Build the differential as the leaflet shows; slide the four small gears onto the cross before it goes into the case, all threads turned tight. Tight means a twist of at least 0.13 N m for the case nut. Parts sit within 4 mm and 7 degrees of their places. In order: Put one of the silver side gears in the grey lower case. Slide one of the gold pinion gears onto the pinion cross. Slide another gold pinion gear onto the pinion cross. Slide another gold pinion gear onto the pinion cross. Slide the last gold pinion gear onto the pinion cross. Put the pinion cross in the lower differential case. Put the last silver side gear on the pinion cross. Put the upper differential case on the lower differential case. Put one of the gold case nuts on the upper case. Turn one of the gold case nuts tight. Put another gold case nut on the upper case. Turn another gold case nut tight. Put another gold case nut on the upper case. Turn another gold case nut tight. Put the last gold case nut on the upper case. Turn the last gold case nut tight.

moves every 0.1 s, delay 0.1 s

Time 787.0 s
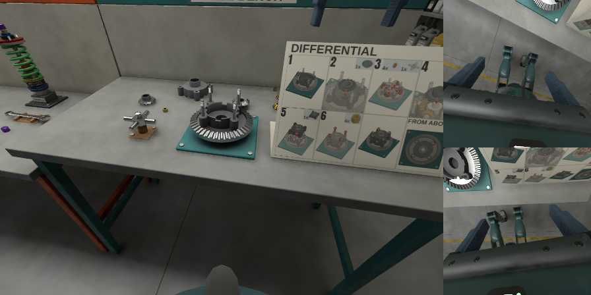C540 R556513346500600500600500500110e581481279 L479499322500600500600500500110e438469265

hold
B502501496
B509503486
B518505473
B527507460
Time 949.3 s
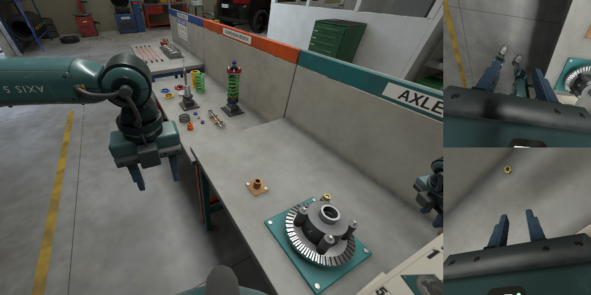C540 R654629322539592503508499400032e634543254 L469580317500600500593500536058e398519292

R549535502502481494500e498507507
R546534503503482495500
R538532504502487497500
R525527505501493498500
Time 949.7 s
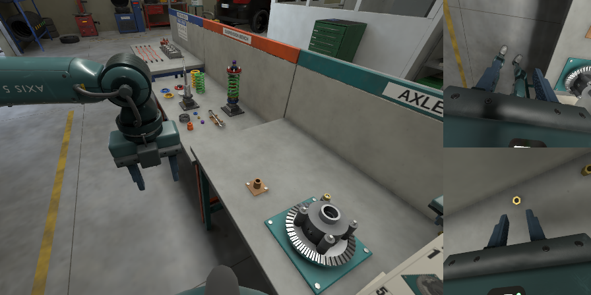C540 R674644322544589514532499405032e632548259 L469580317500600500593500536058e398519292

R511516505
hold
R499500502501500500500
hold
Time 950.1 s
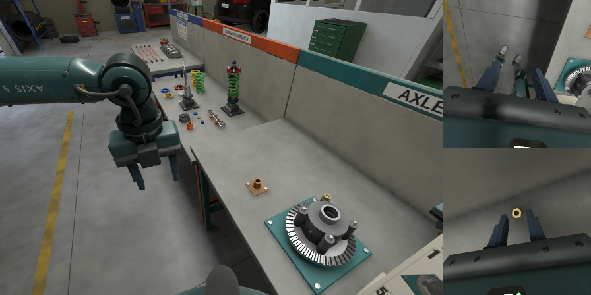C540 R677648323544588516535499406032e630551262 L469580317500600500593500536058e398519292

R500501501500501500500
R502505502500509500500
R505509503501516500500
R507512503501513500500
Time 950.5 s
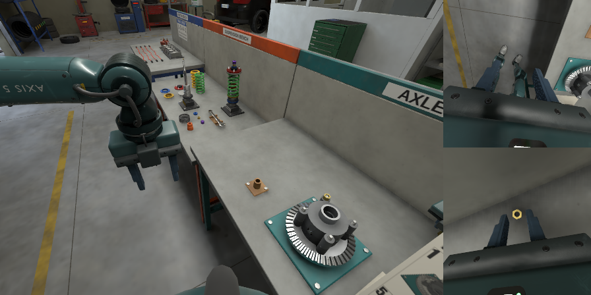C540 R678649324545588512526500403032e629552264 L469580317500600500593500536058e398519292

R507512502500507500468
R504507501
R501502500
R500500500500500500500
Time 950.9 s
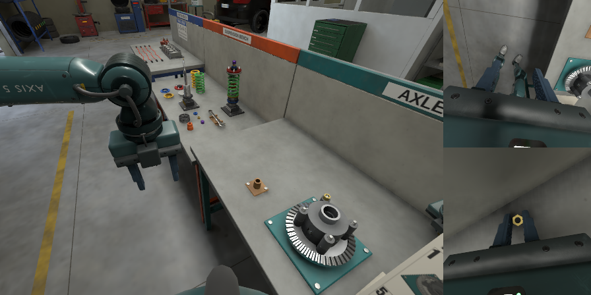C540 R680653325546588508516500401017e625557270 L469580317500600500593500536058e398519292

hold
hold
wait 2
R495490499
R487480498
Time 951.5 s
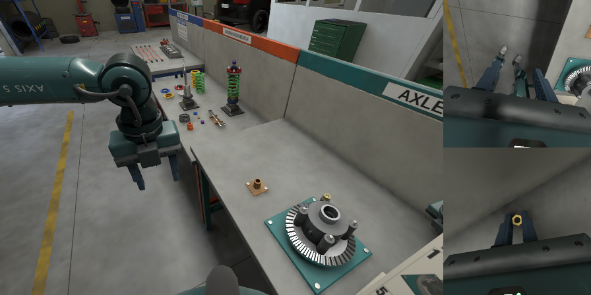C540 R680653324546588508516500401016e626556269 L469580317500600500593500536058e398519292

R473475499
R460474501
R452474503
R449476503
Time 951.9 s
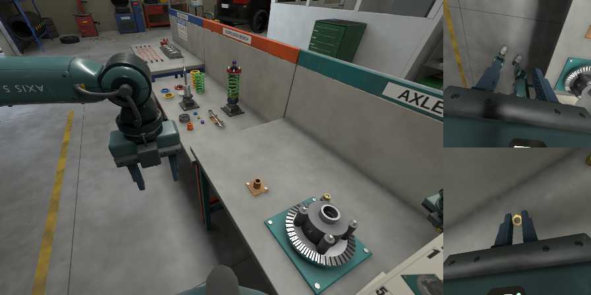C540 R669643325546588508517501401016e630548263 L469580317500600500593500536058e398519292

R448477503
R447476504499499500500e501489499
R447476503e499490504
R447477502
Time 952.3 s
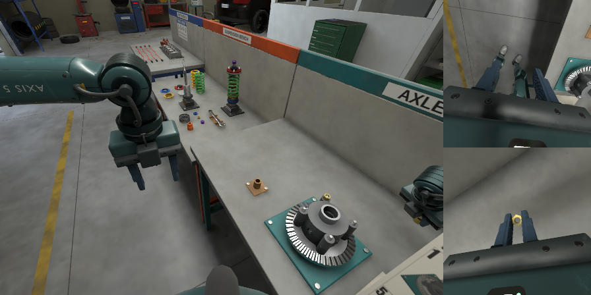C540 R643631326547588509517501402016e632542260 L469580317500600500593500536058e398519292

R447479499
R447480497
R447482494
R447484490e493495517
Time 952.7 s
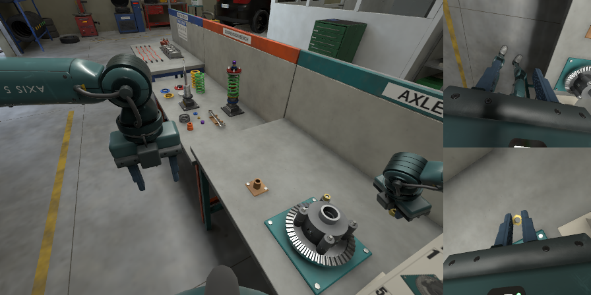C540 R619622326547588509517500402016e630541265 L469580317500600500593500536058e398519292

R447486486500499500500e492495518
R447489483e489496520 Le501500500
R449492479e488498522
R449493477499499500500e485500525
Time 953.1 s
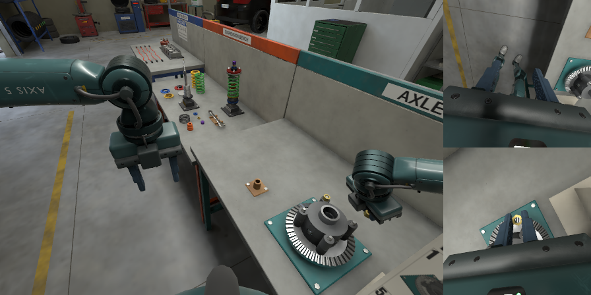C540 R595616319546588510518501402016e625539274 L469580317500600500593500536058e398519292

R449494476e479500530
R453497477
R468508484
R485517493500500501500
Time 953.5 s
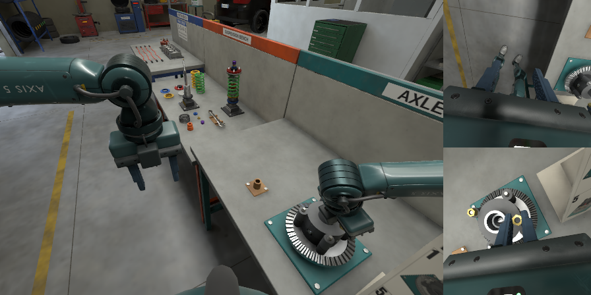C540 R574614309547588510520500402016e616541286 L469580317500600500593500536058e398519292

R495513498
hold
R500500500
R500500500
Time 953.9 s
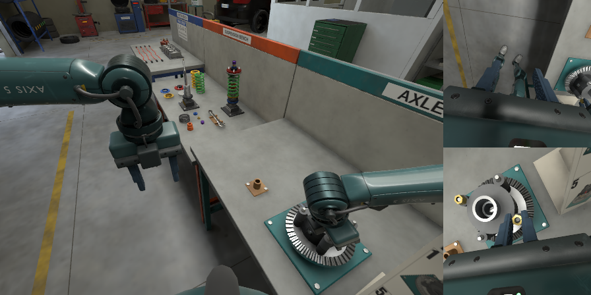C540 R572618308546588510519501402016e615543287 L469580317500600500593500536058e398519292

hold
R500501501
R500503501
R500504501
R500504501
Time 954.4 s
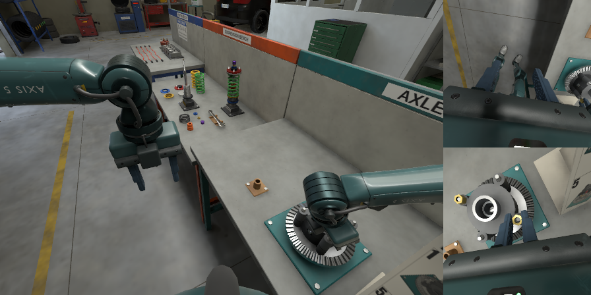C540 R572619308546588510520501402016e615543287 L469580317500600500593500536058e398519292

R500506500
R500507500
R500504500
hold
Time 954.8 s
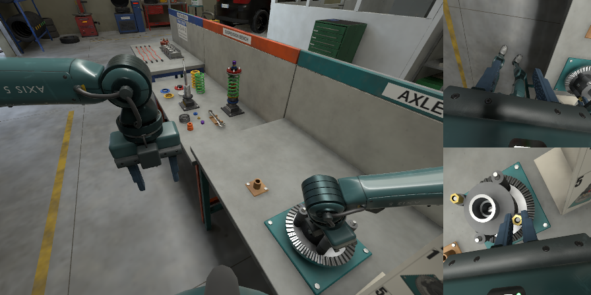C540 R572622308546588509519500402016e614544288 L469580317500600500593500536058e398519292

hold
R500500500500500500510
R500500500500500500509
hold
hold
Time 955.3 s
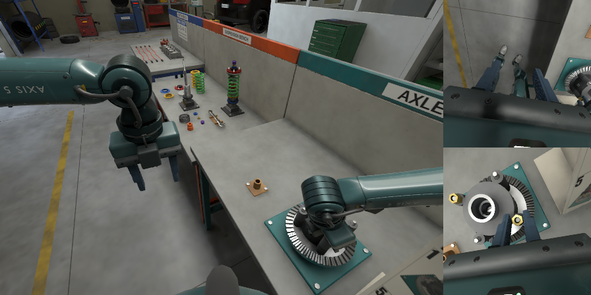C540 R572622308546588509519500402025e614544287 L469580317500600500593500536058e398519292

R499501500498493507500
R498501500493481519500
R498501500489473527500
R498502499486470528500
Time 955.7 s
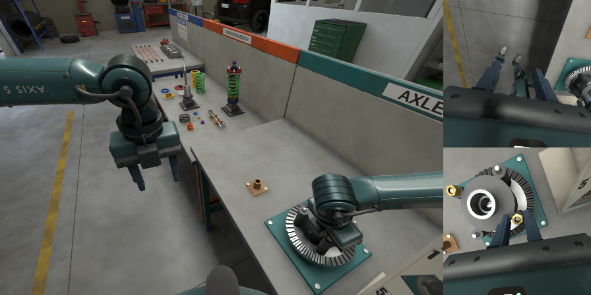C540 R572622308532594510533499405025e621543281 L469580317500600500593500536058e398519292

R498501499487467521500
R499500501493461510500
R499500500498457502500e501497499
R500500500500456500500
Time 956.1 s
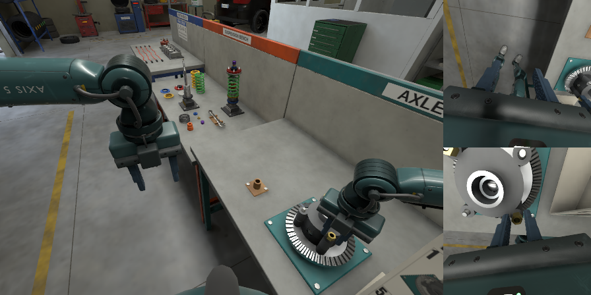C540 R571622308500600500580500440025e629541268 L469580317500600500593500536058e398519292

R500500500500455500500
R501500500500456500500
R500500500500456499500e499496502 Le501500500
R500500500500456499500
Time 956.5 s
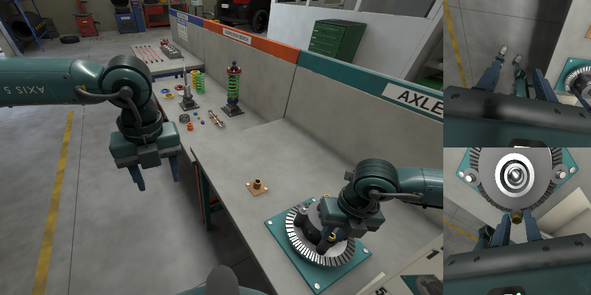C540 R571622308500600500600500504025e628540268 L469580317500600500593500536058e398519292

R500500500500457500500
R500501499500457500500
R500502499500466500475
R500501500500484500500
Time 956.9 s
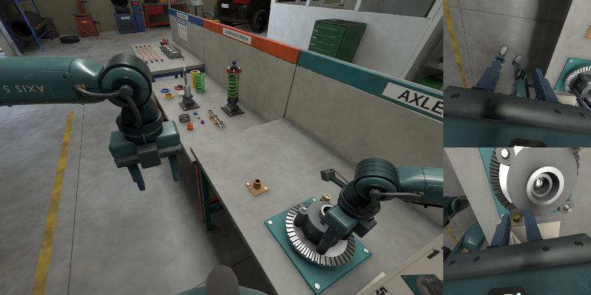C540 R571622308500600500578500563025e628540268 L469580317500600500593500536058e398519292

hold
R500500501500500500500
hold
hold
R500501501
R500502501
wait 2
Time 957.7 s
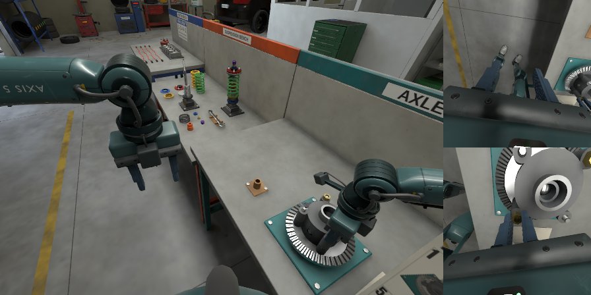C540 R571623308500600500572500569016e628540268 L469580317500600500593500536058e398519292

R500502501500524500500e500499502
R500502501500549500500
R500502501500557500500
R501502501500558500500e500502501
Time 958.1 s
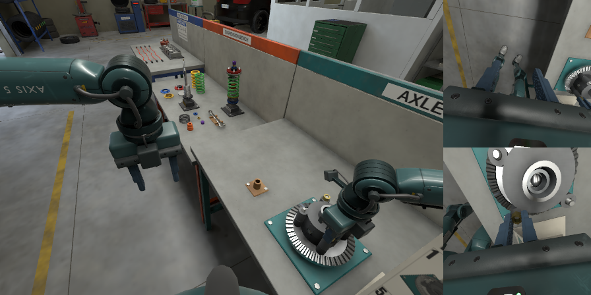C540 R571623308500600500596500529016e628540269 L469580317500600500593500536058e398519292

R501502501500558500500
R501502501500558500500
R501502501500558500500
R501502501500558500500e500502500
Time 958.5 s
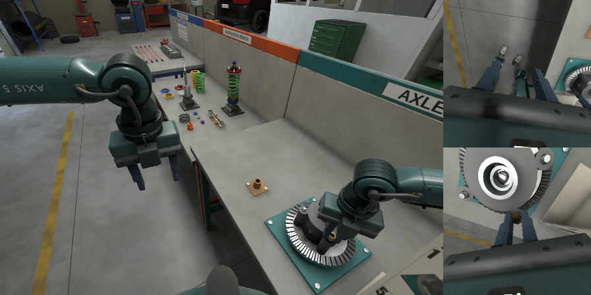C540 R571622308500600500584500446016e629541268 L469580317500600500593500536058e398519292

R501502501500557500500
R501502501500558500500
R501502501501558500500
R501502501500558500500e501500499
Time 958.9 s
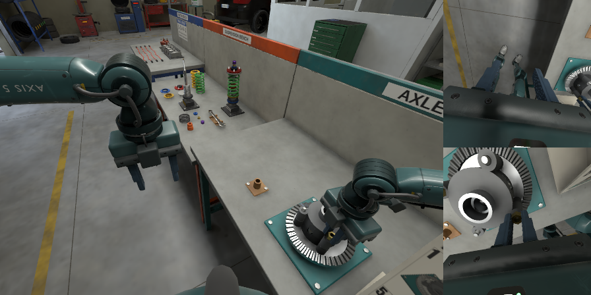C540 R571622308500600500502500400016e629543268 L469580317500600500593500536058e398519292

R501502500500558500500
R501502500500558500500
R501502500500557500500
R501502500500558499500
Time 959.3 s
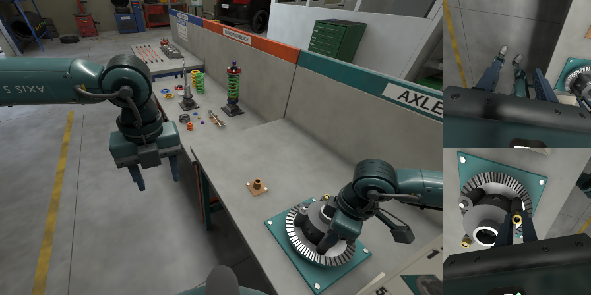C540 R571623308500600500432500427016e629543267 L469580317500600500593500536058e398519292

R501502500500558500500e500500500
R501502500500558500500
R501502500500558500500
R501502500500558500500
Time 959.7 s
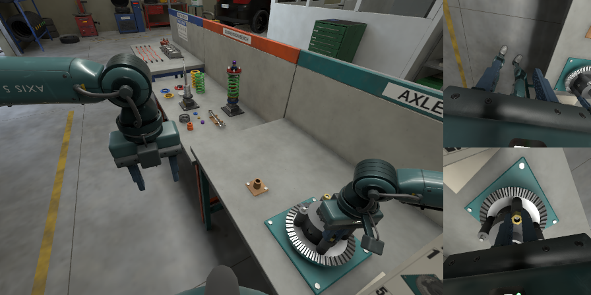C540 R571623308500600500401500516016e629544267 L469580317500600500593500536058e398519292

R500502500500558500500
R500502500500557500500e500502500
R500502500499557500500
R500502500499554500500
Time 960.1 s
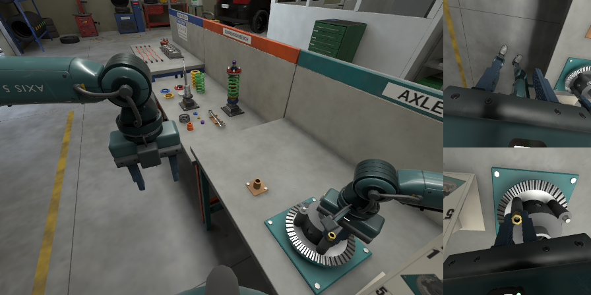C540 R571623308500600500448500586016e629545266 L469580317500600500593500536058e398519292

R500502500500534500500
R500502500500513500500
hold
hold
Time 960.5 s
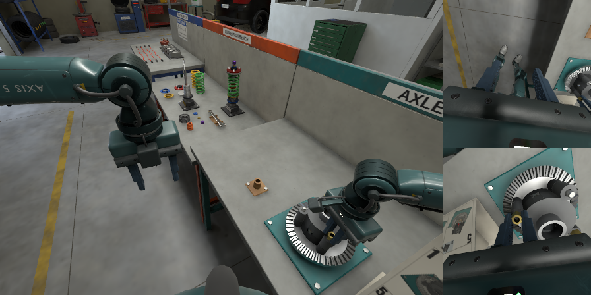C540 R571623308500600500476500597016e629546266 L469580317500600500593500536058e398519292

R500502500500500500510
R500502500500500500508
hold
hold
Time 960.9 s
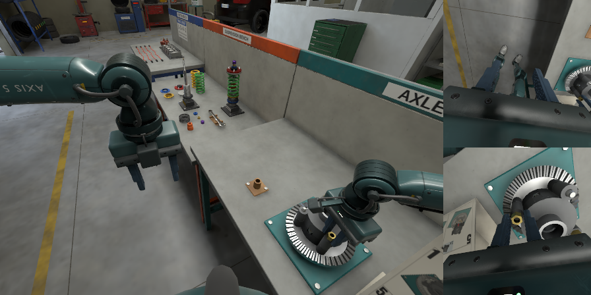C540 R571623308500600500476500597024e629546266 L469580317500600500593500536058e398519292

R500500500500496500500
R500499500500476500500e499496502
R500498500500454500500
R500498500500445500500
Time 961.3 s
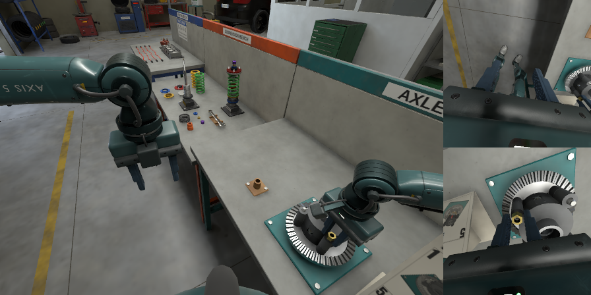C540 R571623308500600500443500582024e629545266 L469580317500600500593500536058e398519292

R500500500500444500500
R500500500500443500500e499497502
R500500500500443500500
R500500500500442500500
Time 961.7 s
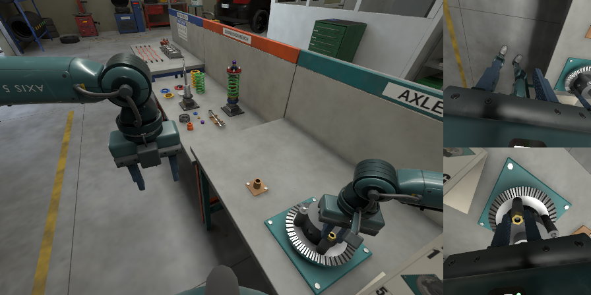C540 R571623308500600500400500509024e629544267 L469580317500600500593500536058e398519292

R500500500500443500500e500496501
R500500500500443500500
R500500500500444500500
R500500500500443500500
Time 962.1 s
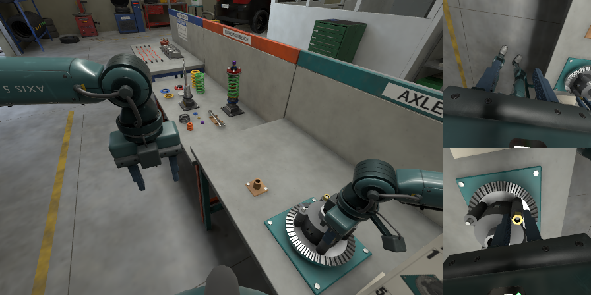C540 R571623308500600500428500430024e629544267 L469580317500600500593500536058e398519292

R500500500500442500500e500497501
R500500500500443500500
R500500500500443500500
R500500500500443500500e500496501
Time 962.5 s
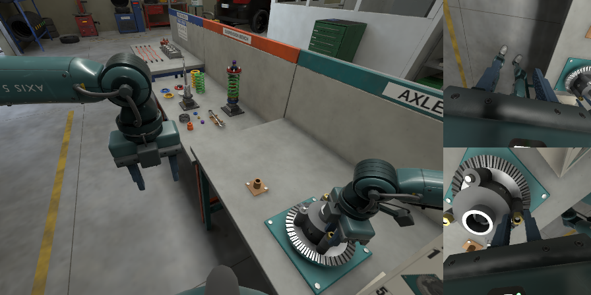C540 R571623308500600500507500400024e629542267 L469580317500600500593500536058e398519292

R501500500500443500500
R500500500500443500500
R500500500500443500500
R500500500500443500500e499495503
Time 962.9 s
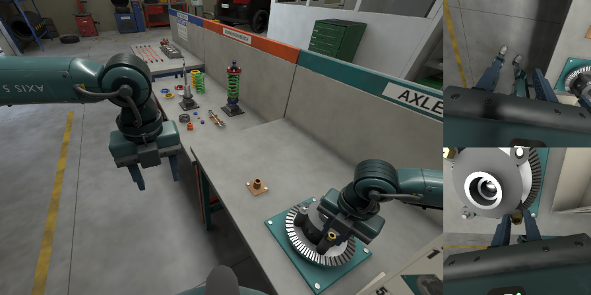C540 R571623308500600500581500442024e629542267 L469580317500600500593500536058e398519292

R500500500500443500500
R500500500500443499500
R500500500500444500500
R500500500500443500500
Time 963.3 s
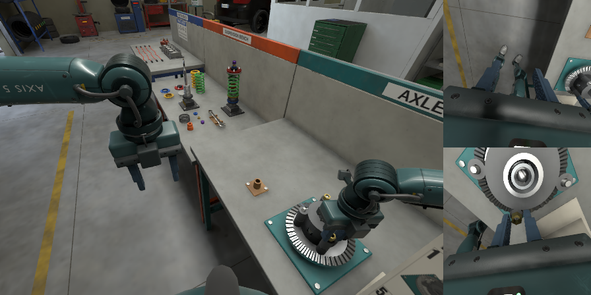C540 R571623308500600500597500525024e628540268 L469580317500600500593500536058e398519292

R500500501500447500476e499496502 Le500500500
R500500500500466500500
hold
hold
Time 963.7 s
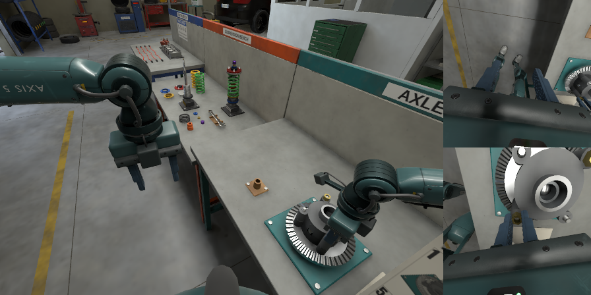C540 R571623308500600500572500569016e628539268 L469580317500600500593500536058e398519292

R501500500500504499500
R501500500500524499500
R501500500500546500500
R501500500500556500500
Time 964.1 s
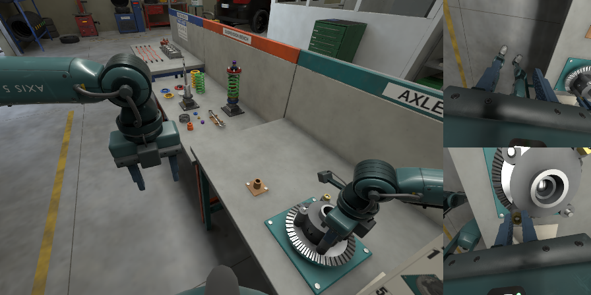C540 R571623308500600500592500540016e628540268 L469580317500600500593500536058e398519292

R501500500500558500500e500500501
R501500500500558500500
R501500500500557500500
R501500500500557500500
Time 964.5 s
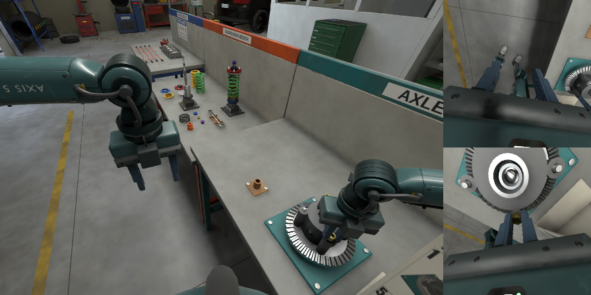C540 R571623308500600500593500465016e628541268 L469580317500600500593500536058e398519292

R501500500500557500500
R501500500500558500500e500500500
R501500500500557500500
R500500500500556500500
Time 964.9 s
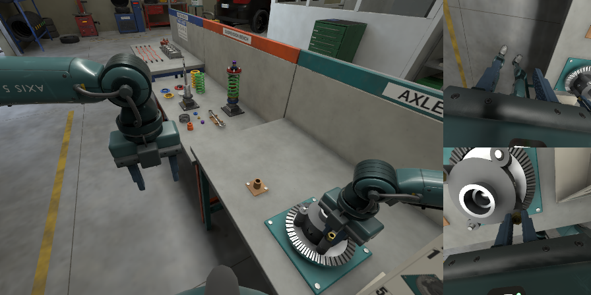C540 R571623308500600500532500405016e629542268 L469580317500600500593500536058e398519292

R500500500500556500500
R500500500500558500500
R501500500500558500500e500499500
R501500500500556500500
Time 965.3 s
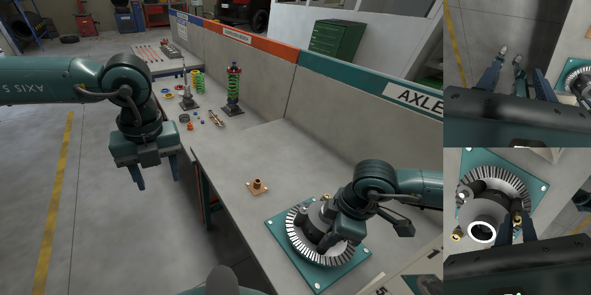C540 R571623308500600500449500414016e629543267 L469580317500600500593500536058e398519292

R500500500500557500500
R500500500500557500500
R500500501500557500500
R500500501500558500500
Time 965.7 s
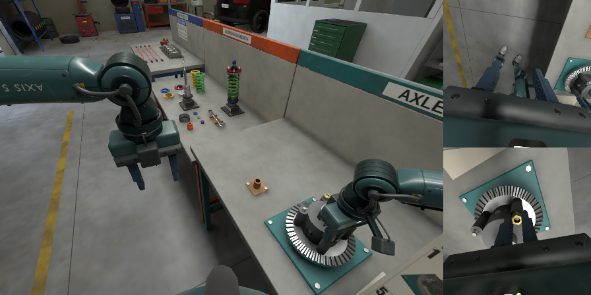C540 R571623308500600500400500494016e629544267 L469580317500600500593500536058e398519292

R501500501500558500500e500499500
R501500501500557500500
R501500501500556500500
R501500501500557500500
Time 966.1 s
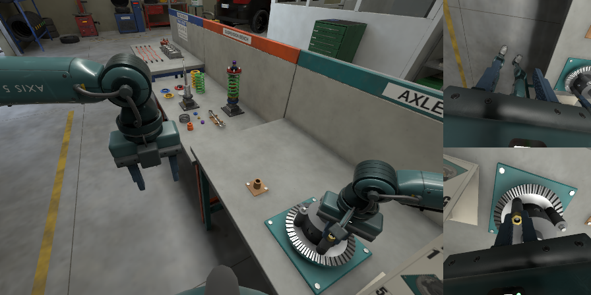C540 R571623308500600500432500573016e629545266 L469580317500600500593500536058e398519292

R501500501500553500500
R501500501500533500500
R501500500500511500500
hold
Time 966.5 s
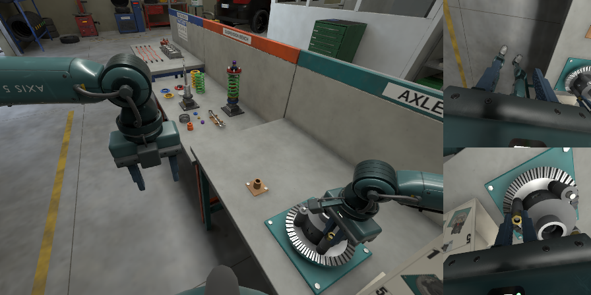C540 R571623308500600500476500597016e629546266 L469580317500600500593500536058e398519292

hold
R501500501500500500510
R501500501500500500508
R500500500
hold
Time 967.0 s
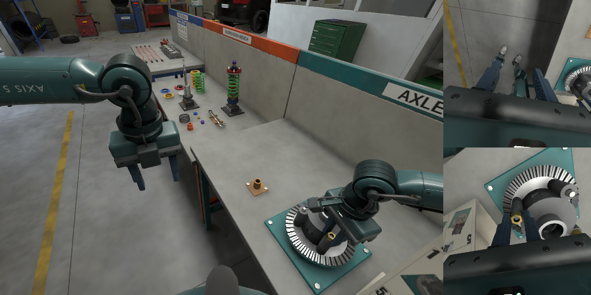C540 R571623308500600500477500597024e629546266 L469580317500600500593500536058e398519292

R499500500500495500500
R500500500500475500500e499497502
R500500500500454500500
R500500500500446500500
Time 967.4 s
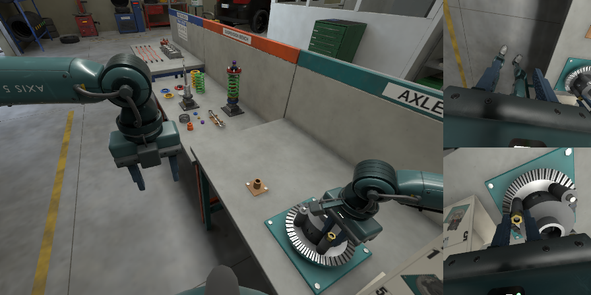C540 R571623308500600500452500588024e629546266 L469580317500600500593500536058e398519292

R500500499500444500500e500496501
R500500500500443500500
R500500500500443500500
R500500500500442500500
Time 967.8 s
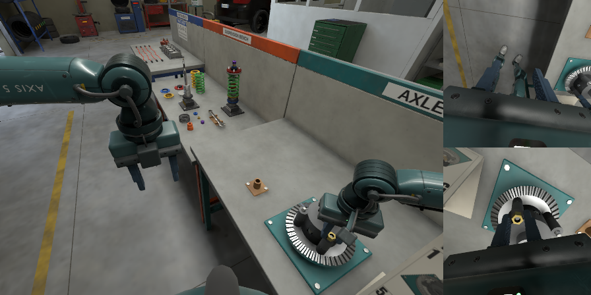C540 R571623308500600500405500532024e629544267 L469580317500600500593500536058e398519292

R500500500500443500500e500497501
R500500500500443500500
R500500500500443500500
R500500500500443500500e500496501
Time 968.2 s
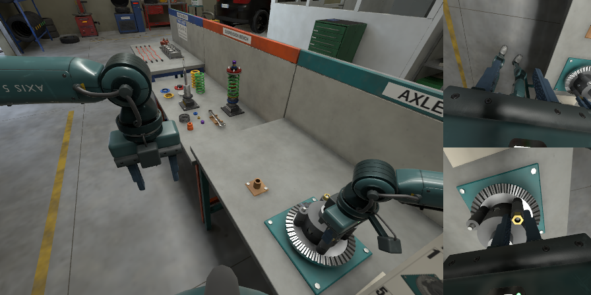C540 R571623308500600500421500438024e629544267 L469580317500600500593500536058e398519292

R500500500500443500500
R500500500500442500500
R500500500500443500500
R500500500500443500500e500496501
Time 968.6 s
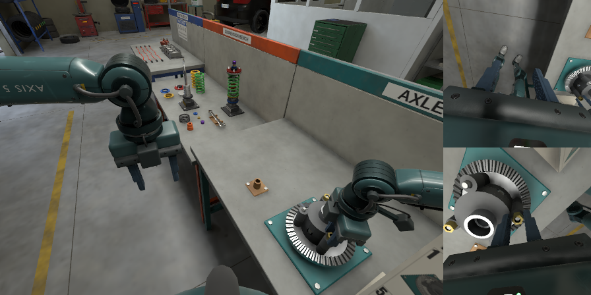C540 R571623308500600500497500400024e629543267 L469580317500600500593500536058e398519292

R500500500500443500500
R500500500500443500500
R500500500499443500500
R500500500499443500500e500496502
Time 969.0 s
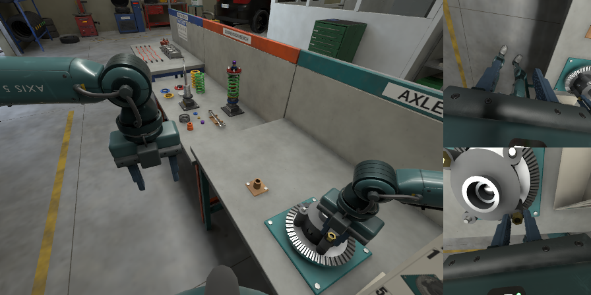C540 R571623308500600500567500425024e629542268 L469580317500600500593500536058e398519292

R500500500500443500500
R500499500501443500500
R501500500500444500500e500496502
R501500500500443500500
